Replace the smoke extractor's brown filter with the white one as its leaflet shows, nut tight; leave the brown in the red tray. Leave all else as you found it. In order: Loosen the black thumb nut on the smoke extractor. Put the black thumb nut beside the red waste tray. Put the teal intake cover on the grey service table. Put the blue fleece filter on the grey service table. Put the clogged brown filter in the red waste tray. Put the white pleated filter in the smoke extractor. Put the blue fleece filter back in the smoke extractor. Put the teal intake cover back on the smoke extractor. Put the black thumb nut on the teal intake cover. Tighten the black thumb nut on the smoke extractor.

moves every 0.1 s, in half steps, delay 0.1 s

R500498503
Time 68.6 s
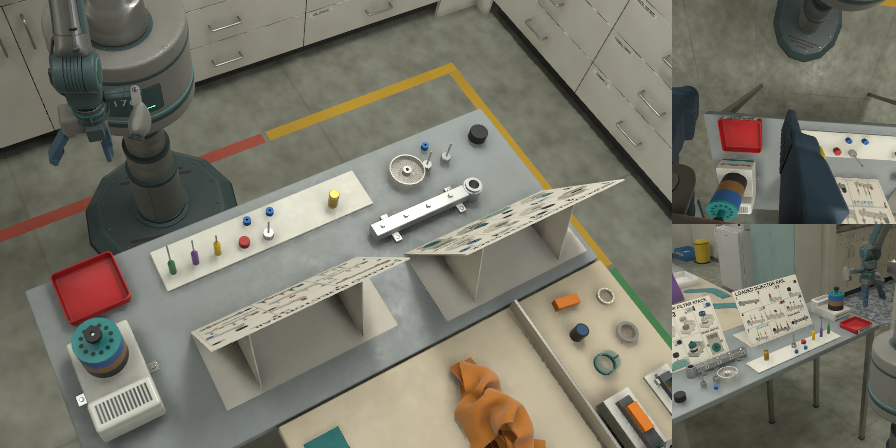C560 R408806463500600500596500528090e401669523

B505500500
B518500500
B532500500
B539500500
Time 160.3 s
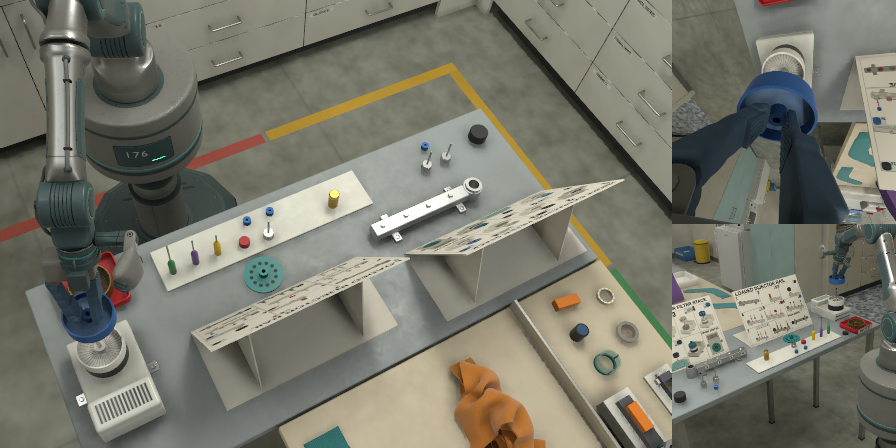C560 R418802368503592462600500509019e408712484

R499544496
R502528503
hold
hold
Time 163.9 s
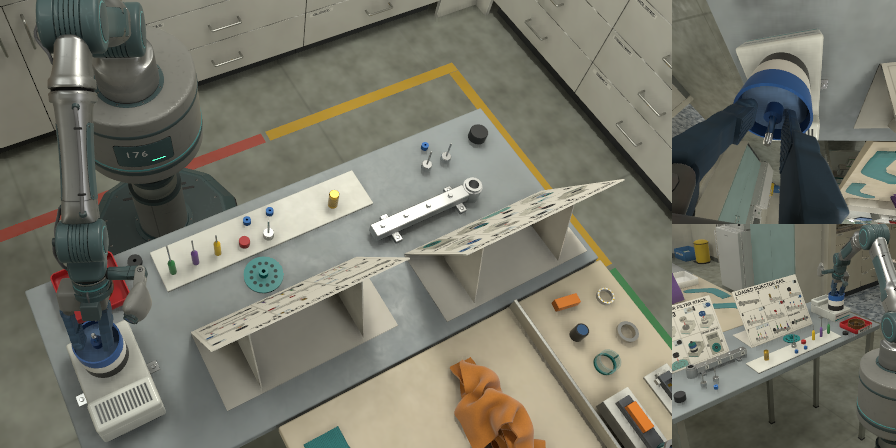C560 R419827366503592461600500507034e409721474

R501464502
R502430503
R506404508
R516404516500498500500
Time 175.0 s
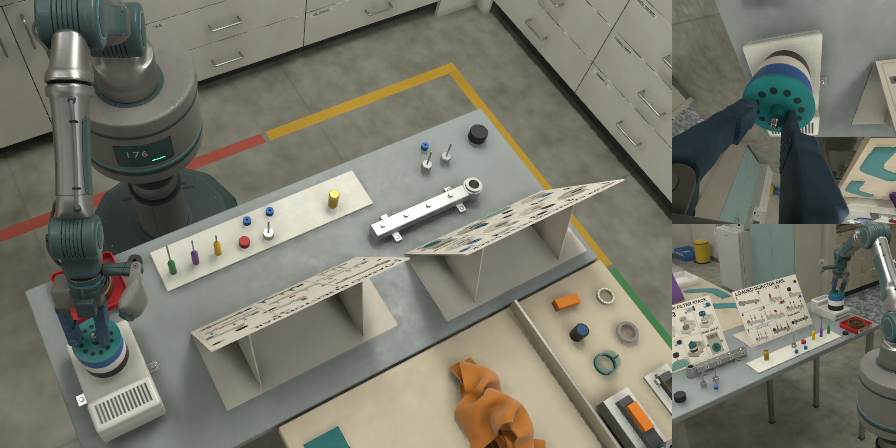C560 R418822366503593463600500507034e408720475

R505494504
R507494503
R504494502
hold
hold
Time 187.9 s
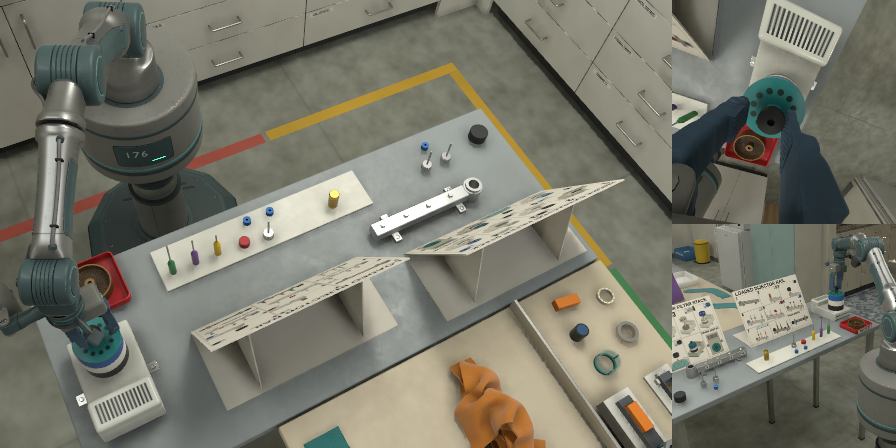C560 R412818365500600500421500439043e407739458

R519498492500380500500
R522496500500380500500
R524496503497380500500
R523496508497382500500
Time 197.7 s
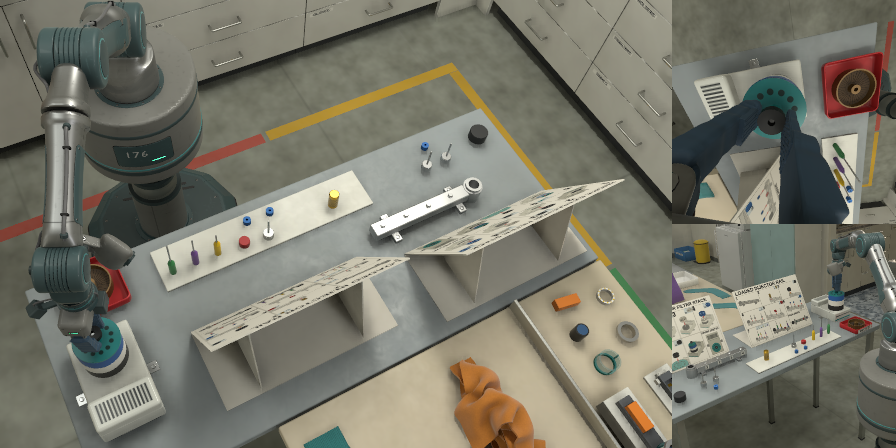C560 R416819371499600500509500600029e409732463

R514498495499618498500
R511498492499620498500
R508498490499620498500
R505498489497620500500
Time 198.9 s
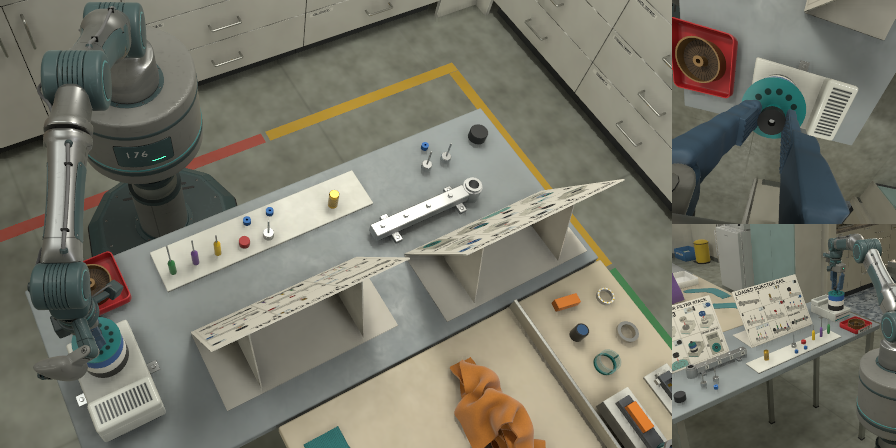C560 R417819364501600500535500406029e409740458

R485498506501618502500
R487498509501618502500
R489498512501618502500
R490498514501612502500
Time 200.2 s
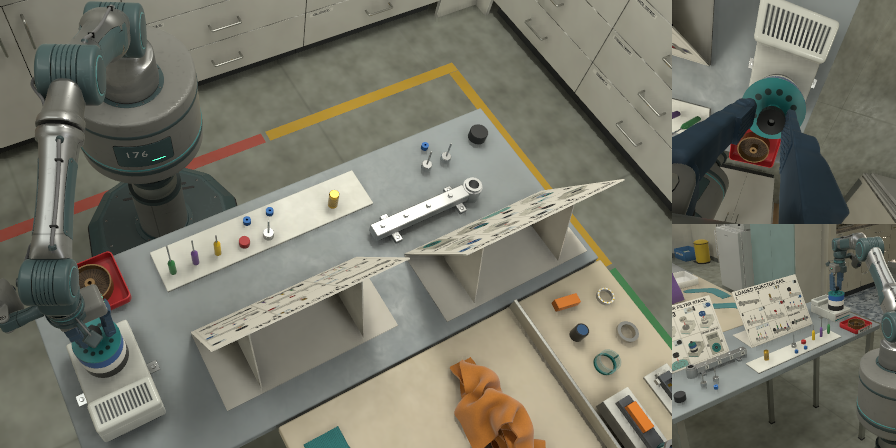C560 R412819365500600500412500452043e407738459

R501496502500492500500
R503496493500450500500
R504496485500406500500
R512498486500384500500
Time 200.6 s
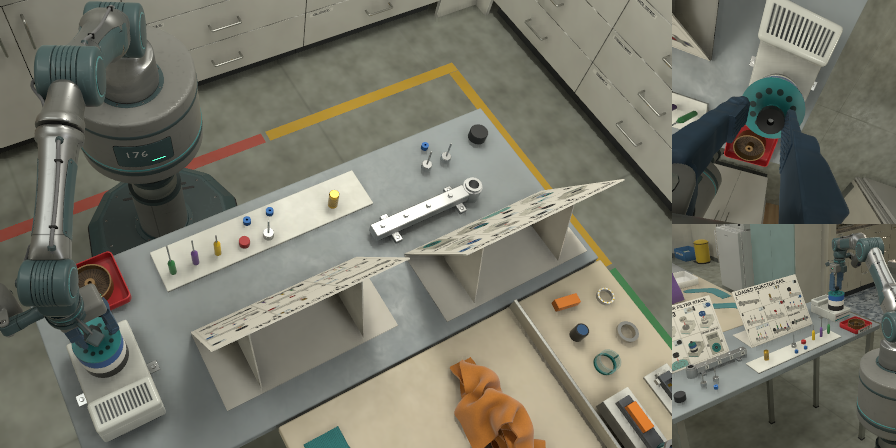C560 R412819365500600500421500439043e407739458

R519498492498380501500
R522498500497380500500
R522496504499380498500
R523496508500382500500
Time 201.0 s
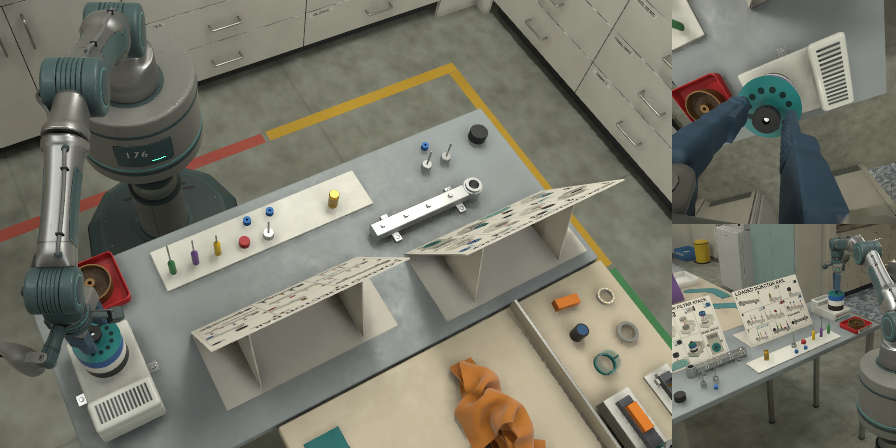C560 R415819362500600500497500400043e408742456

R521498512498382501500
R517498517499380498500
R514496520499380498500
R510496522500382500500
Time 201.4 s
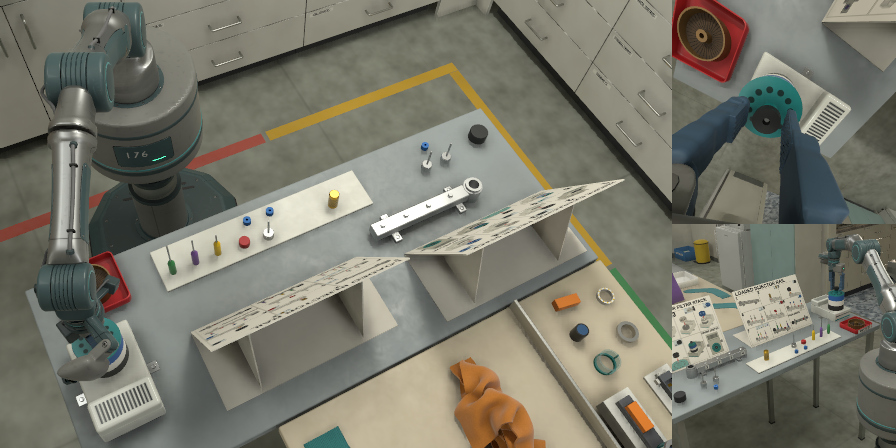C560 R419819364500600500576500435043e410740458

R507496524500382500500
R500498524500380500500
R496496525500380500500
R492496523500382500500
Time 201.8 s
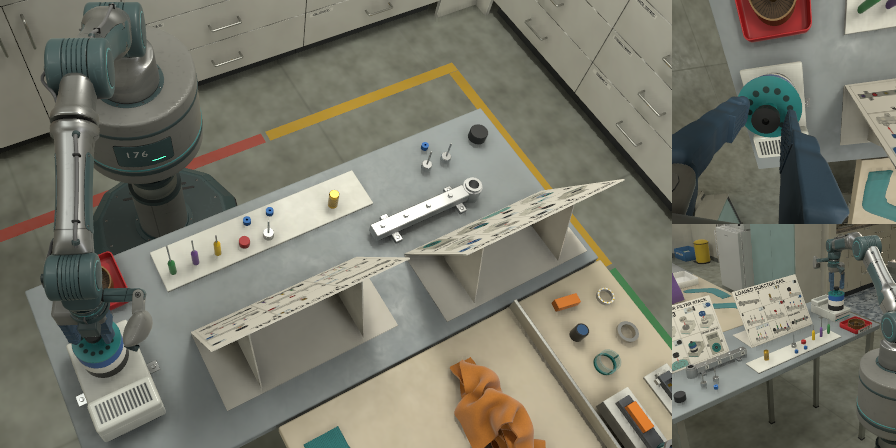C560 R421819368500600500598500519043e411735461

R487496519502382499500
R481498515503380500500
R482498513501380502500
R481498508500382500500
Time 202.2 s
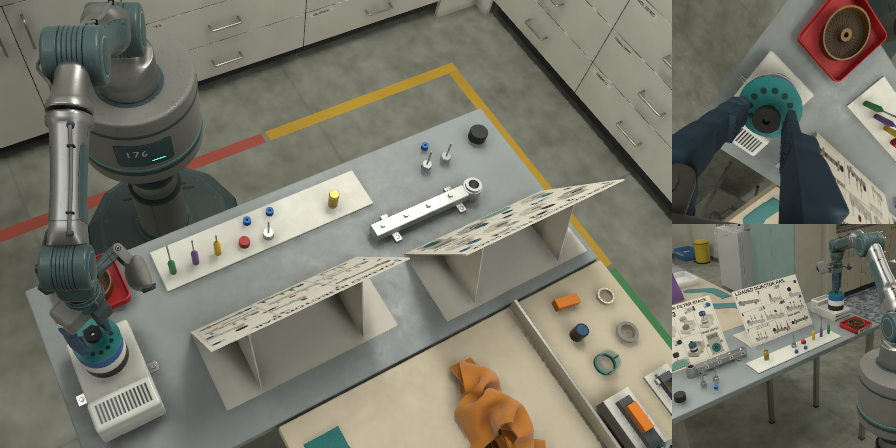C560 R418819372500600500547500588043e409731464

R478496503500382500500
R477498499501380502500
R481498494501380502500
R491498487500382500500
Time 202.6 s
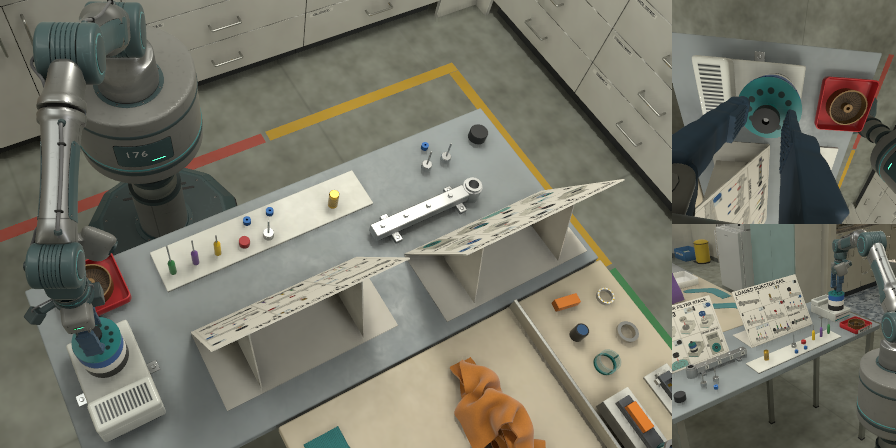C560 R413819372500600500460500592043e407731464

R496498483498390501460
R500498490498430501460
R502496499498474501460
R501496502498496501460
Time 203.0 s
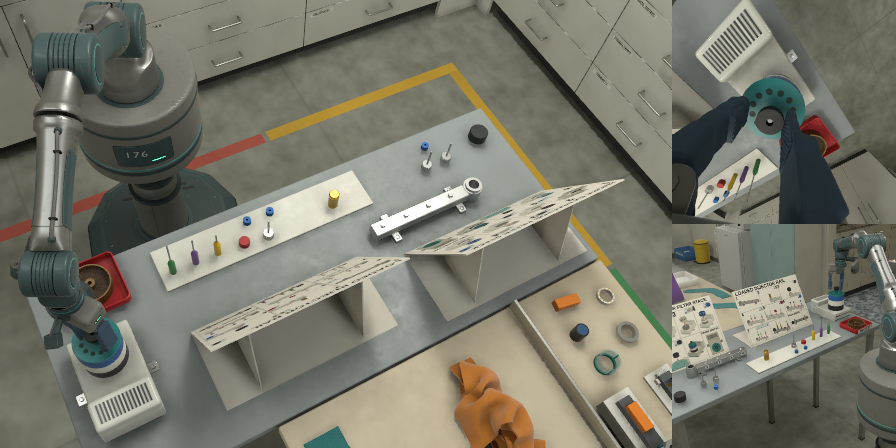C560 R412819369501600500409500541042e406734462

R501496504500502500490
R501496504500502500490
R501496504500510500490
R504496509500550500500
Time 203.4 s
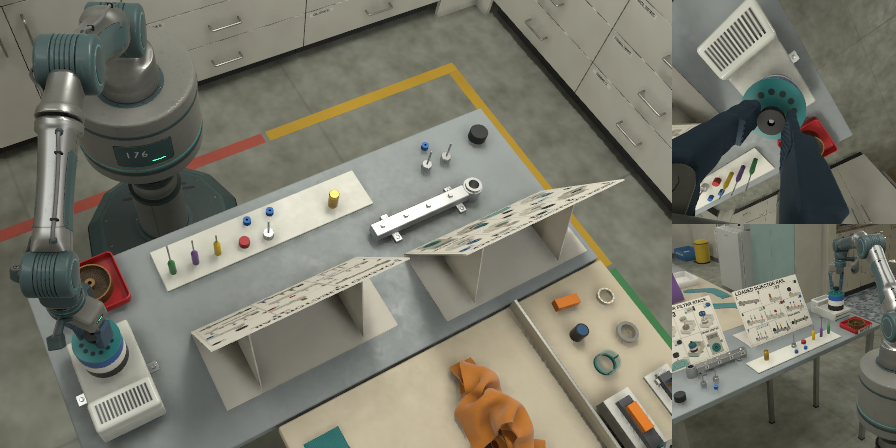C560 R412819369500600500408500539030e407734462

R509496513500594500500
R512498514500616500500
R514498510500618500500
R515498507499618498500
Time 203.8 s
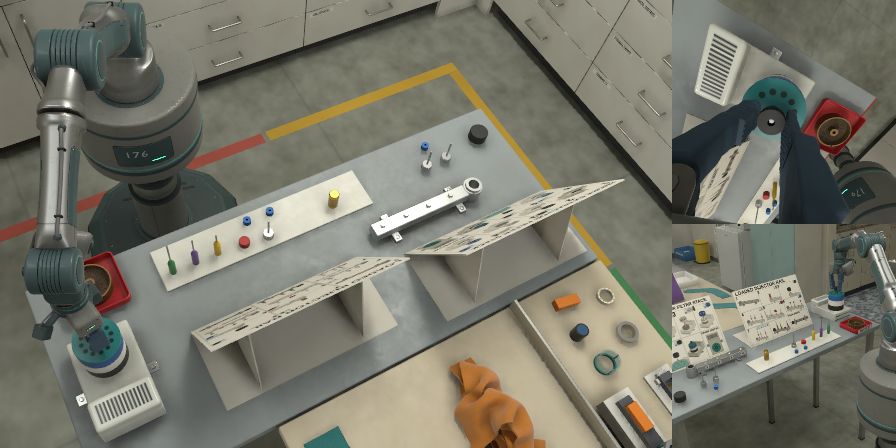C560 R413819370500600500445500584030e407732463

R515498504499620498500
R516498501499620498500
R515498497499620498500
R513498494499620498500
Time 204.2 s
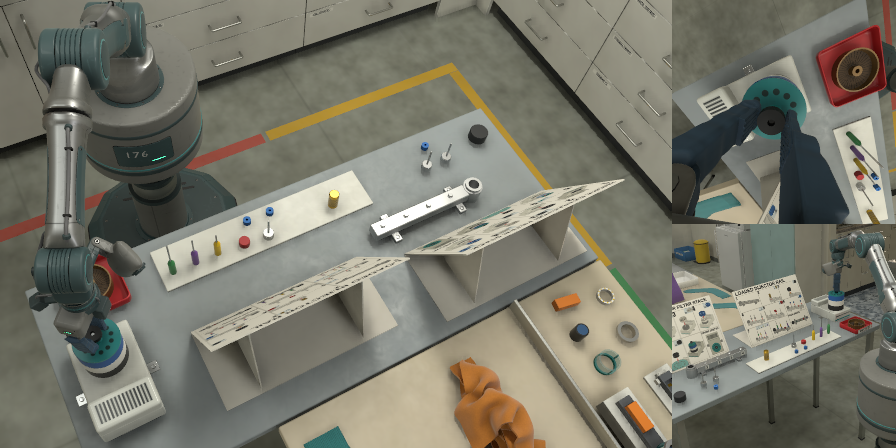C560 R417819371499600500531500595030e409733463

R511496492499618498500
R508496490499618498500
R505498489497620500500
R502498489497620500500
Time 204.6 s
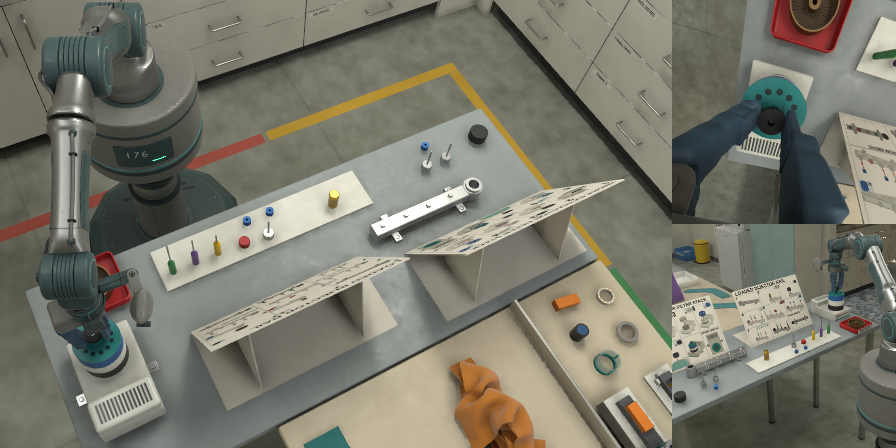C560 R419819369500600501594500535030e410735461

R498498490497620500500
R495498489498620501500
R491498491498620501500
R488498494498618501500
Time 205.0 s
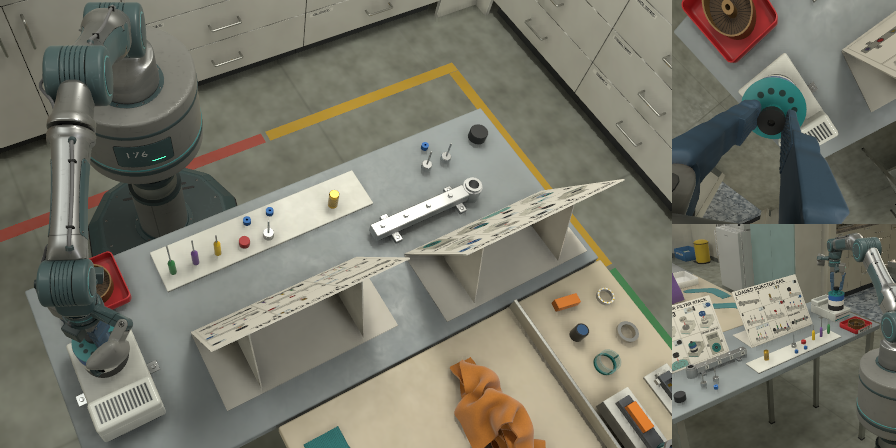C560 R419819365500600501586500449030e410739459

R488498496500618500500
R486498500500620500500
R485498503498620501500
R486498508500620503500
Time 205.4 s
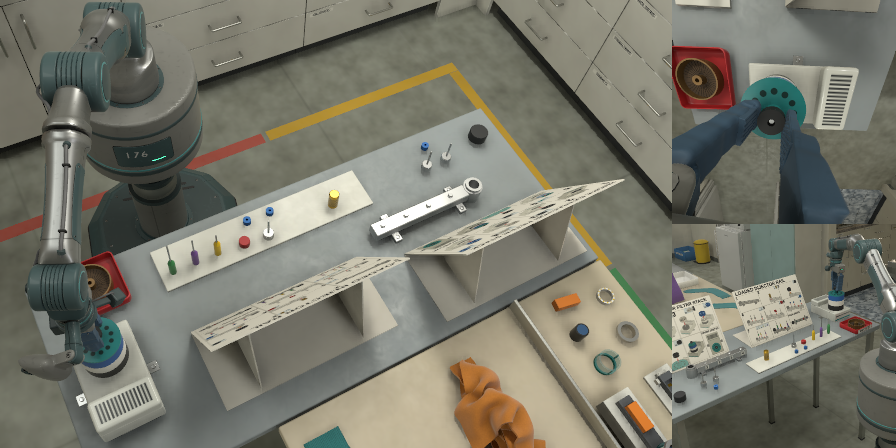C560 R416819363501600500514500401030e408740457

R487498509501618502500
R489498512501618502500
R490498514501610502500
R495498511501570502500
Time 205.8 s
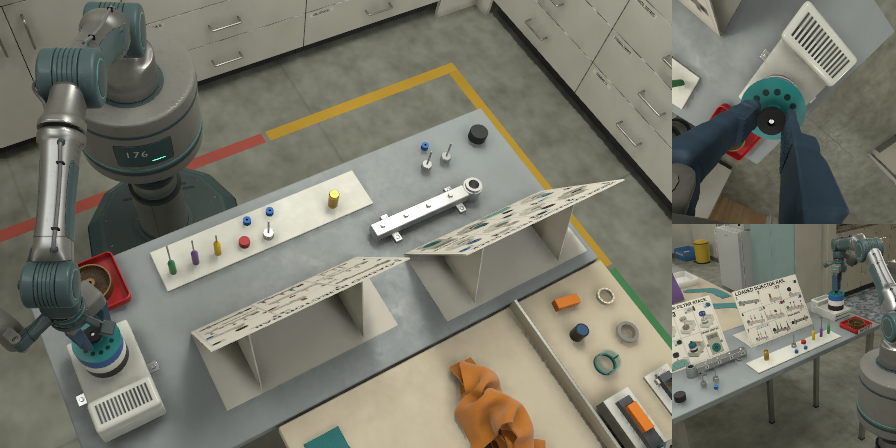C560 R413819364500600500431500427030e407739458

R499498506501526502500
R501498504
R501498504500500500500
hold
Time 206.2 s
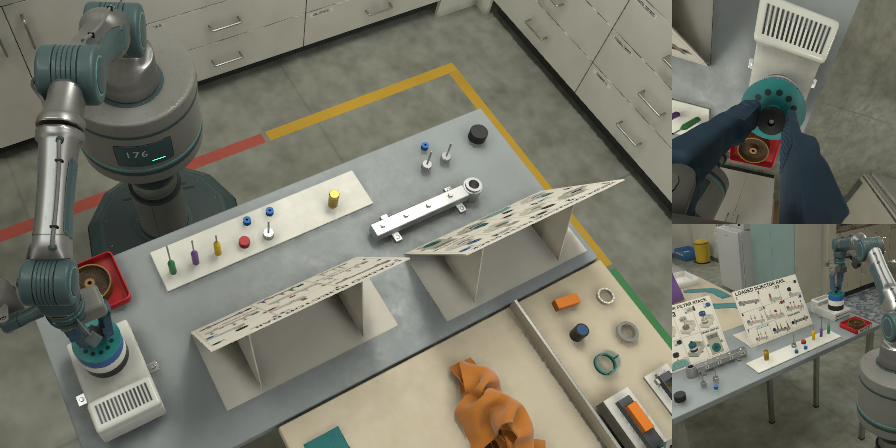C560 R412819365500600500412500452030e407738459

R501496504500500500513
hold
hold
hold
R503498500500492500500
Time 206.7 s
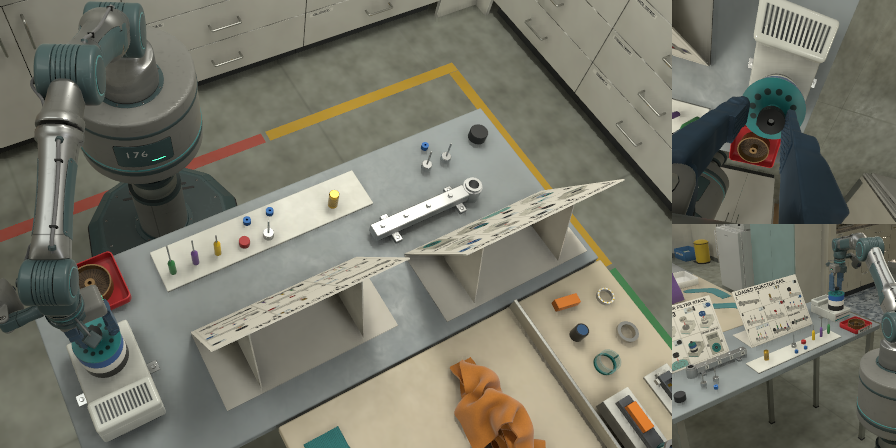C560 R412819365500600500412500452043e407738459

R503496493500452500500
R504496485500408500500
R510498486500388500500
R516498491498386501500
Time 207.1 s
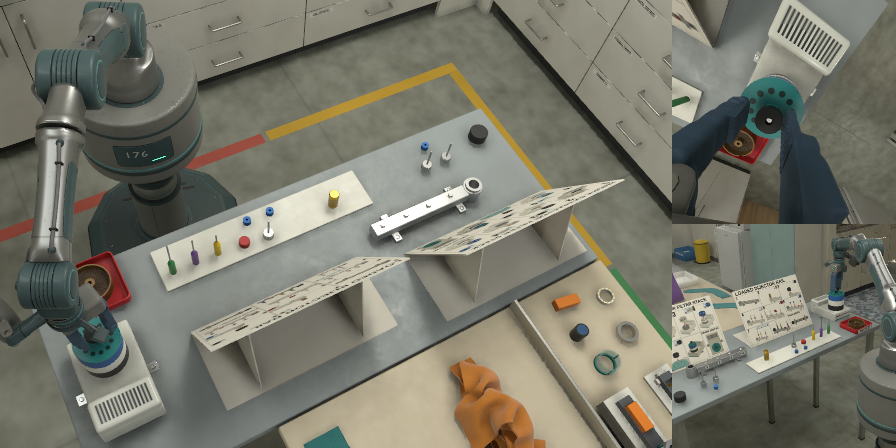C560 R412819364500600501434501425043e407741457

R522498500497386500500
R524496503499384498500
R522496507500384500500
R520498511500386500500
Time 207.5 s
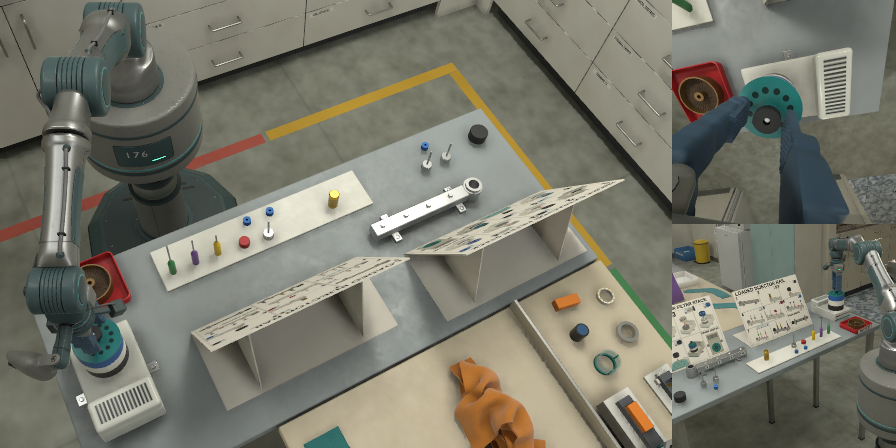C560 R416819362500600500514500401043e409743456

R519498516499386498500
R515496519499386498500
R512496521499386498500
R506496523500386500500
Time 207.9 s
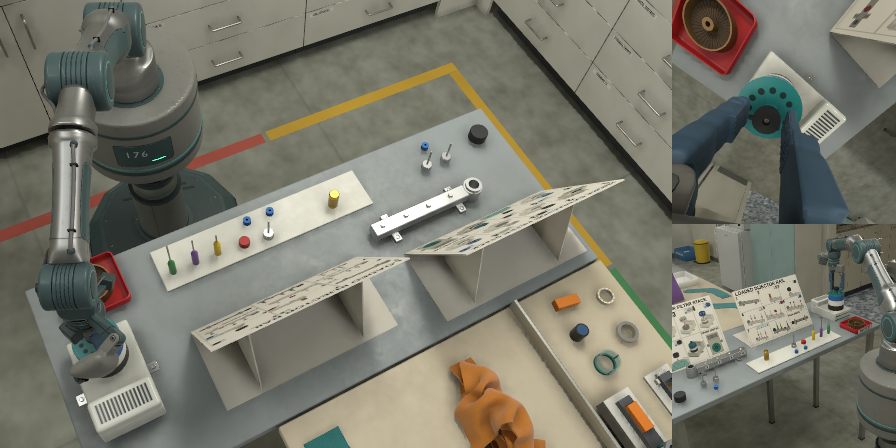C560 R420819364500600500584500446043e410740458

R502498523500386500500
R499496523500386500500
R494498523500384500500
R489496522500384500500
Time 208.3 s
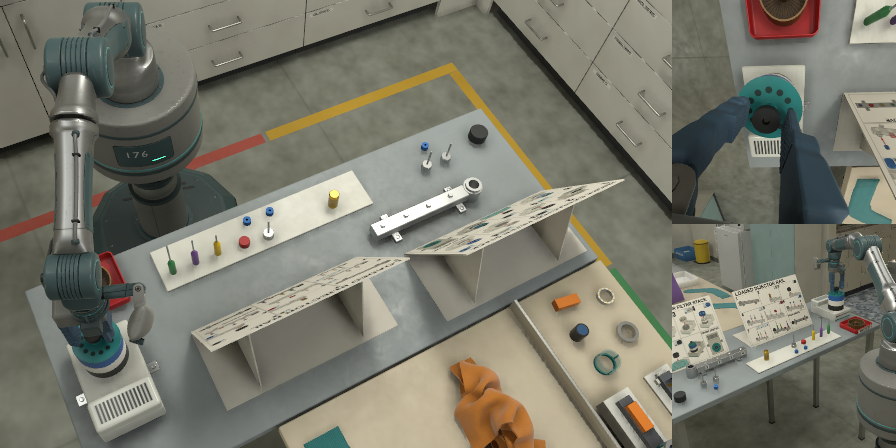C560 R420819369500600500596500529043e411735461

R485496518500386500500
R483496514500386500500
R481498511501386502500
R480498507501386502500
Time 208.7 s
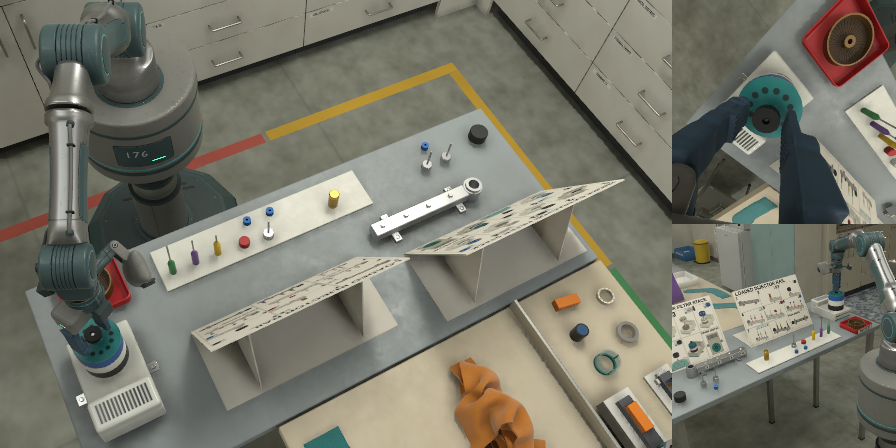C560 R417819372500600499540500592043e409731464

R480498502501386502500
R481498497500386500500
R483498493500384500500
R486498490501384502500
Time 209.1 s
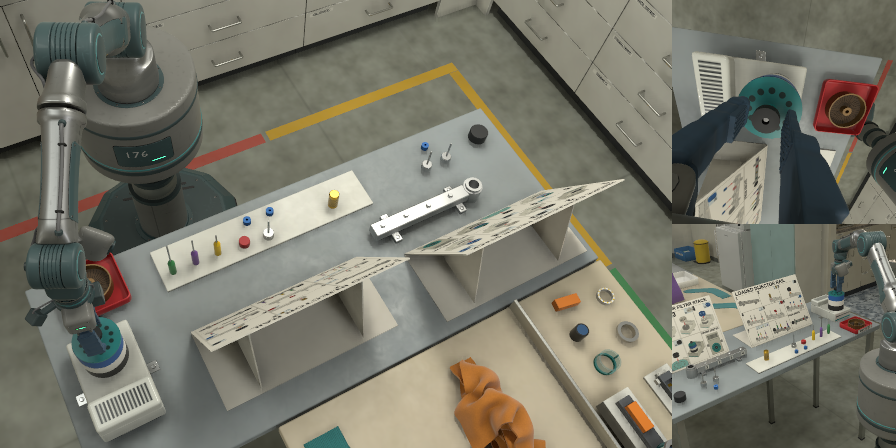C560 R413819372501600500457501590043e407731464

R492496486500386503500
R500496483498394501460
R503498490498434501460
R502498499500476500460
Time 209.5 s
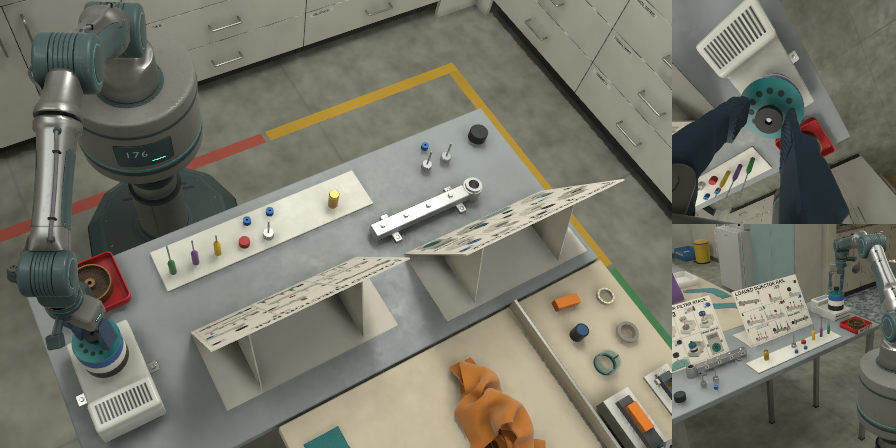C560 R411819368501600500404500528042e406734461

R500496503500496500470
R499496506498510501500
R502498510498552501500
R506498515500594500500
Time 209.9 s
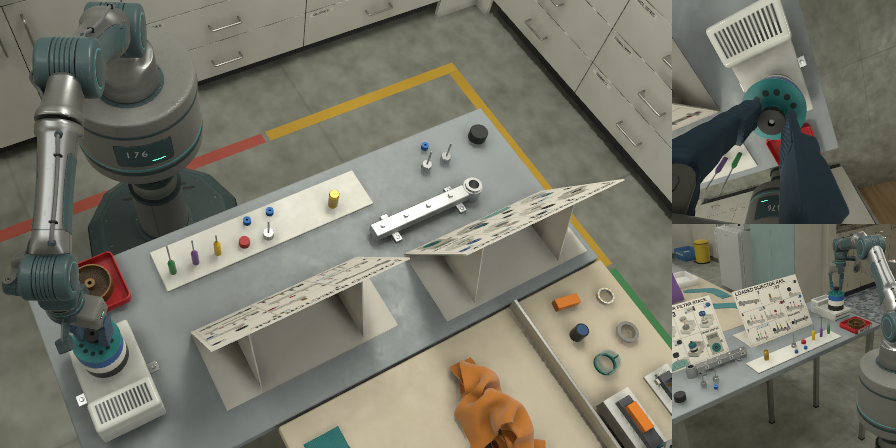C560 R412819368500600500402500519029e406735461

R509498516502616499500
R512498514502620499500
R514498512502618499500
R516498509499618498500
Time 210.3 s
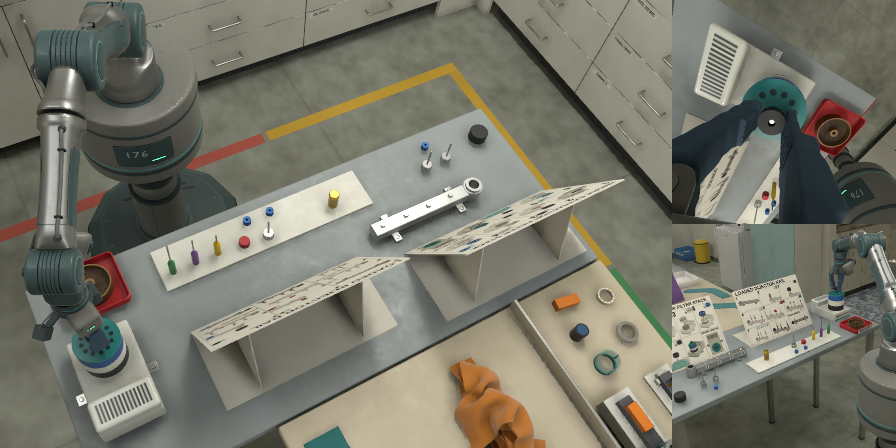C560 R413819370500600500445500583029e407733463

R516498506499618498500
R517498503499618498500
R516498499499618498500
R514498495499618498500
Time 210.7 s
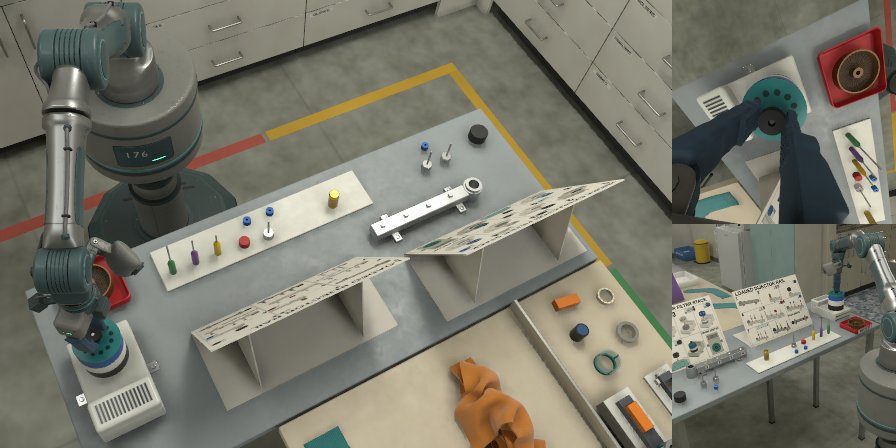C560 R416819371500600500529500596028e409733463

R513498494499618498500
R510498490499618498500
R506498488499618498500
R504498488499618498500
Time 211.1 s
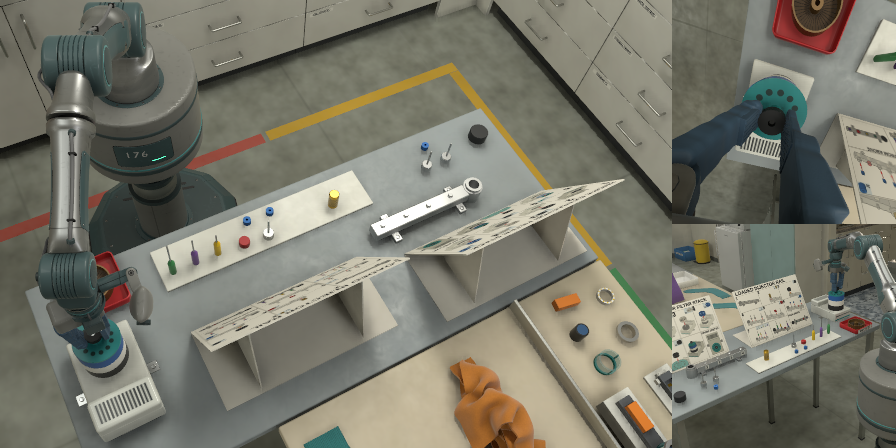C560 R419819369500600501593500538028e410735461

R499498488497618500500
R496498488498618501500
R493498490498620501500
R491498491498618501500
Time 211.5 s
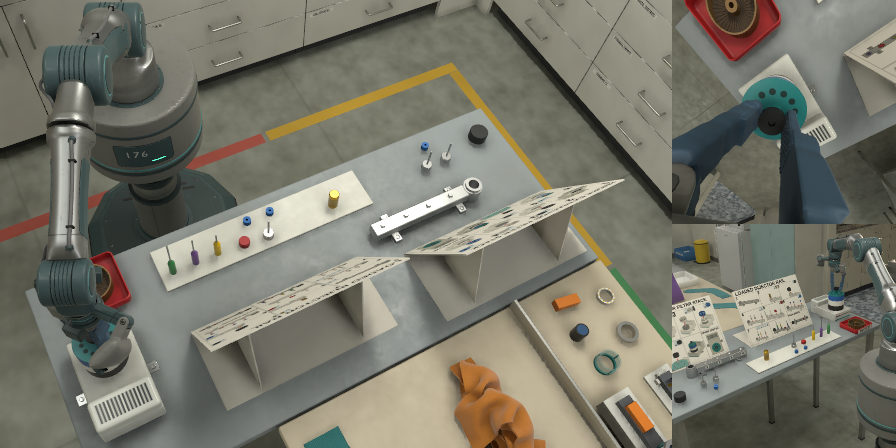C560 R419819366500600501588500453028e410739459

R489498495498606501500
R489498498498594501500
R490498500498590501500
R488498504500590500500
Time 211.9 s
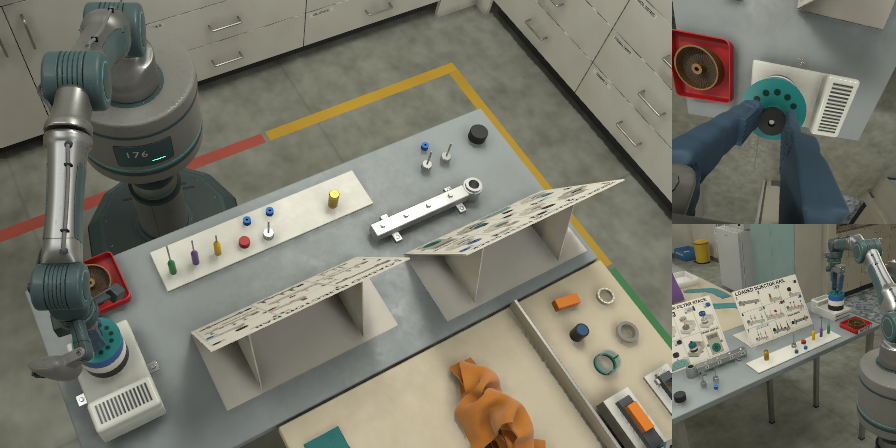C560 R417819364500600500530500405030e409740458

R487498506500588500500
R489498508500588500500
R490498510500586500500
R491496509500586500500
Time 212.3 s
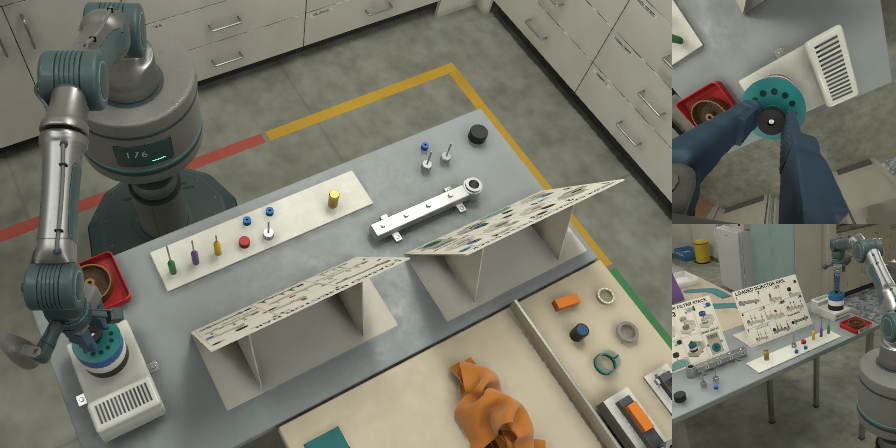C560 R414819364500600500467500406029e408740458

R494496512501586502500
R495498511501582502500
R499498508500552500500
hold
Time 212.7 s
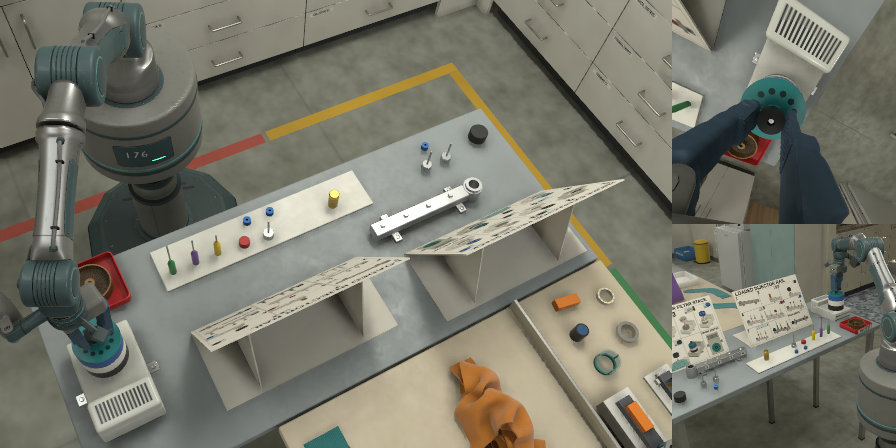C560 R412819365500600500419500442030e407738459

R501496504500502500500
hold
R501496504500506500500
R499496506500530500500
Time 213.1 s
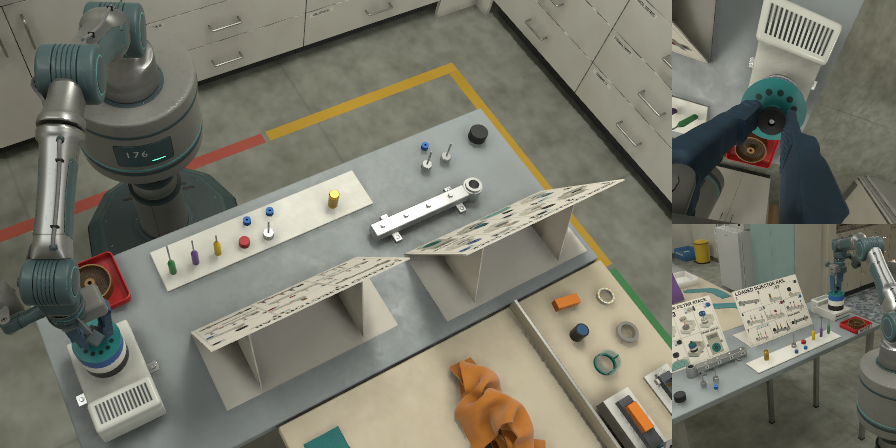C560 R412819365500600500414500449029e407738459

R499496508500550500500
R499496508500538500500
hold
hold
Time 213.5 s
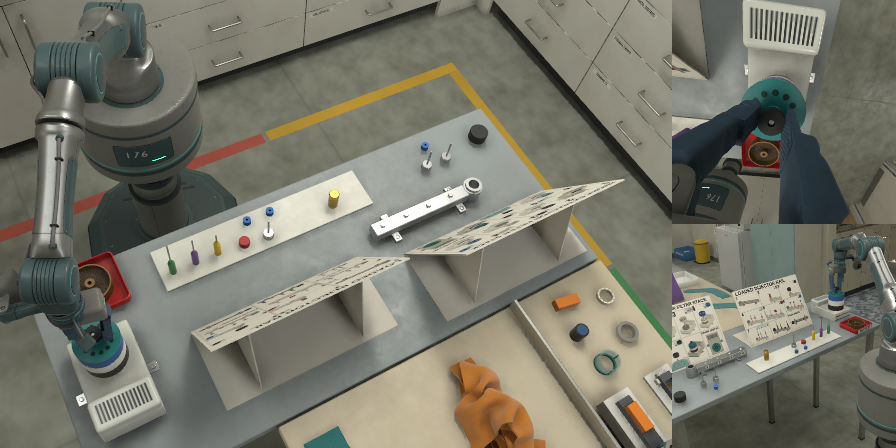C560 R412819366500600500405500470029e407737460

hold
R501496504500504500531
hold
hold
hold
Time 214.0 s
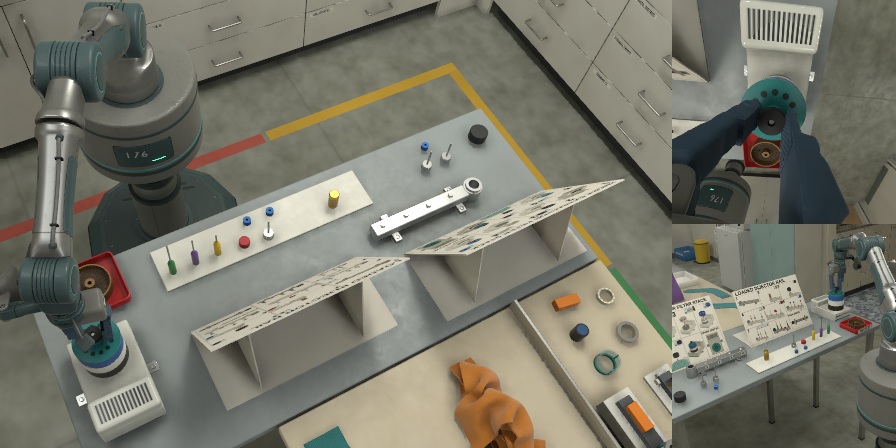C560 R412819366500600500404500472034e407737460

hold
hold
R500482503
R494454502
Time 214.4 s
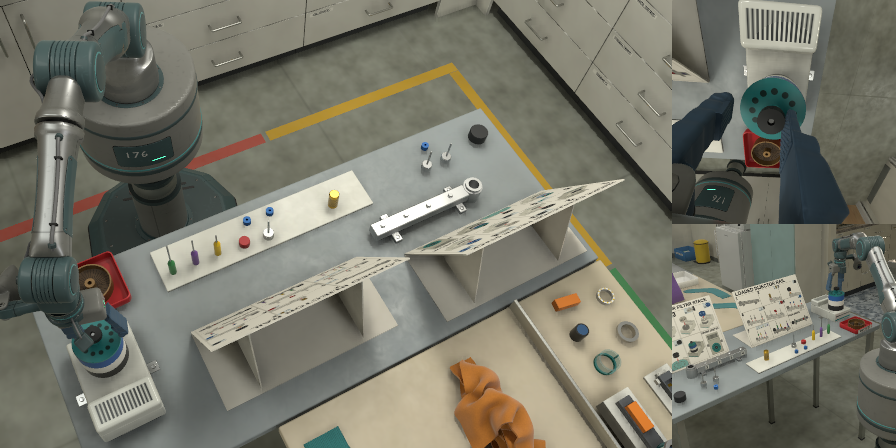C560 R412819366500600500404500473060e407737460

R493434507498486501500
R495436521495462506500
R499450530491436511500
R501466536489416515500
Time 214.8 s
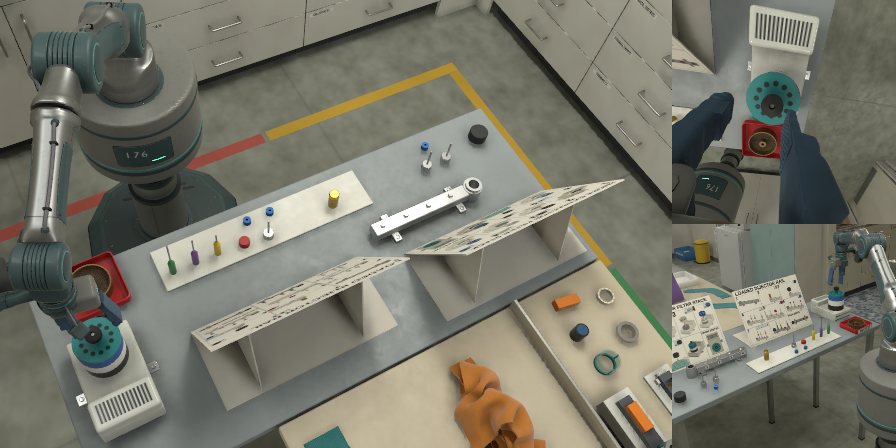C560 R410809368498600498408498461060e406732463

R501476536487406516500
R500478539485402518500
R500478542485402518500
R503480542485402518500
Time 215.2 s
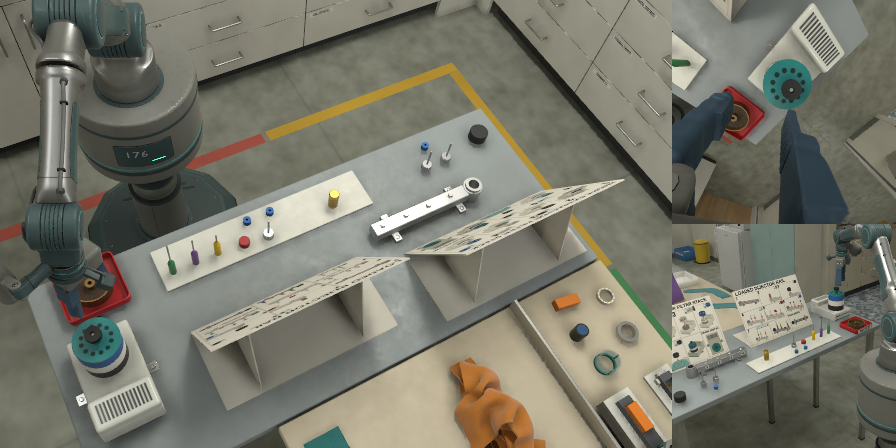C560 R410803375492599485454483413060e408718477

R503480539487404516500
R502480538487406516500
R501482533488418514500
R501486529492438510500
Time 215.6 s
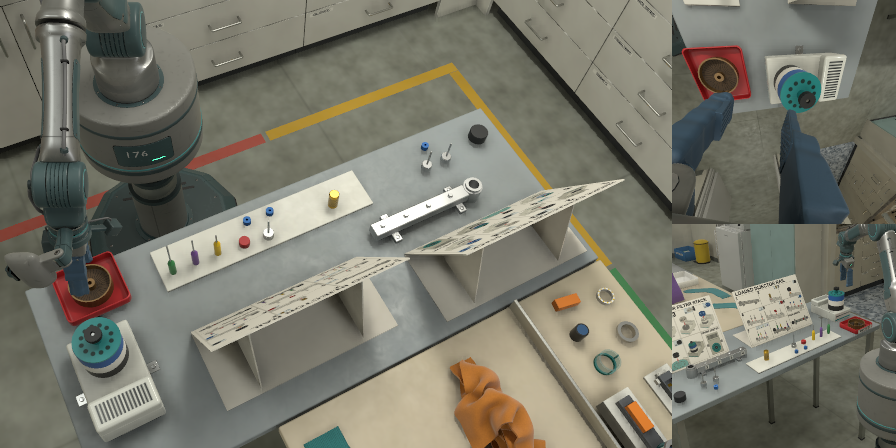C560 R411799383496595470525472407060e406707492

R503490518496462505500
R503496508498484501500
hold
hold
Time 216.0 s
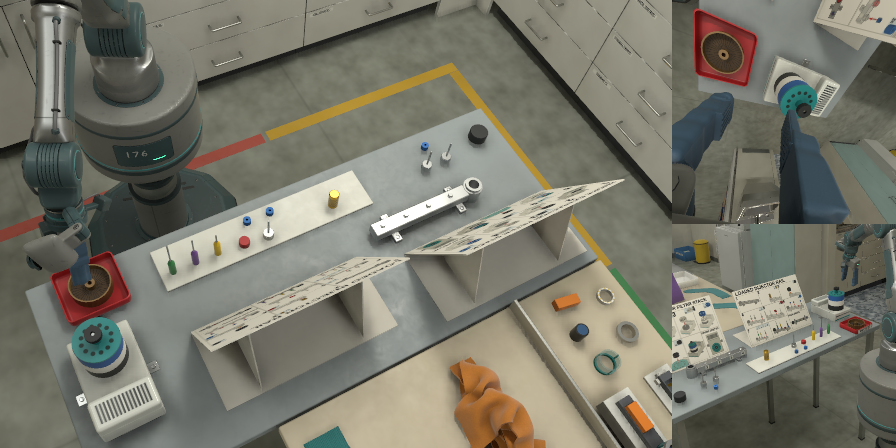C560 R411798387502594466554470421060e405704498

hold
hold
hold
hold
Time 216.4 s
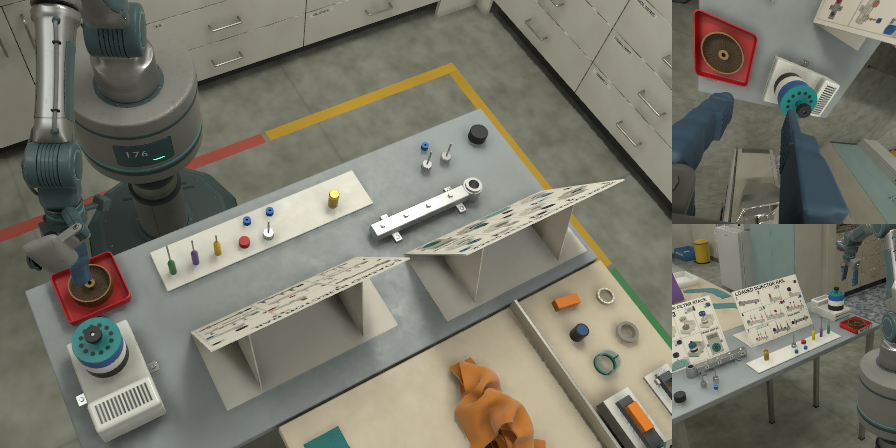C560 R411798387502594466554470421060e405704498

hold
hold
hold
hold
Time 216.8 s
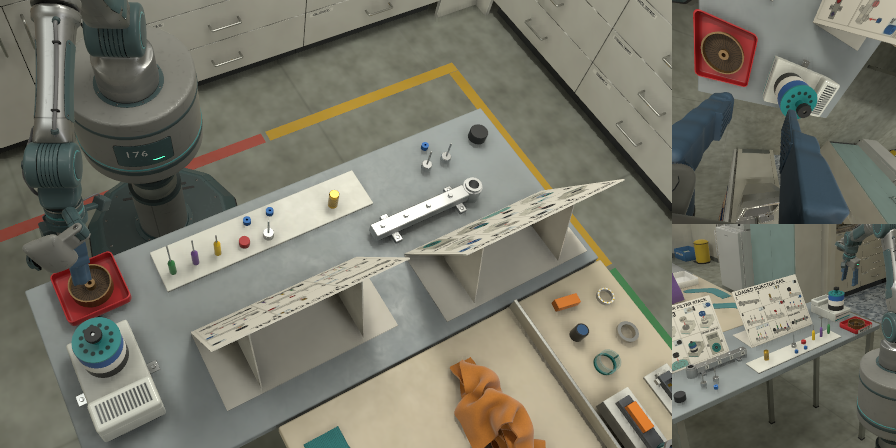C560 R411798387502594466554470421060e405704498

done
